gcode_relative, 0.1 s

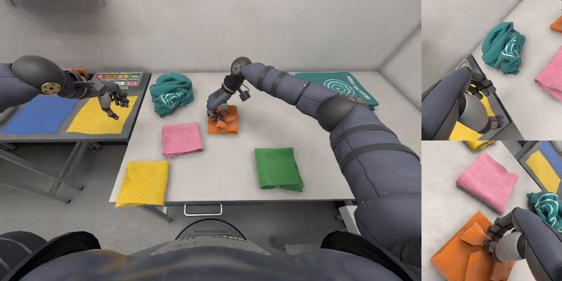R 583 -38 868, 3 -17 -99, -17 97 -17, 0, tips 20 46 121, 23 61 127, 4 58 125, -13 51 121, -28 53 109. L 505 310 993, 0 0 -100, -99 16 0, 44, tips 15 -17 124, 21 -76 125, 4 -76 125, -13 -76 122, -28 -79 109. Base. Head 0 56. Camera 121 0 1372, 56 0 -83, 0 -100 0

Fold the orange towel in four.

T1 G91 G1 X0.0 Y-0.9 Z-0.1 A-0.2 B0.0 C-0.3 S0.0
T1 M100 (thumb) -0.2 -1.0 1.2
T2 G91 G1 X0.0 Y0.0 Z0.0 A0.0 B0.0 C0.0 S44.1
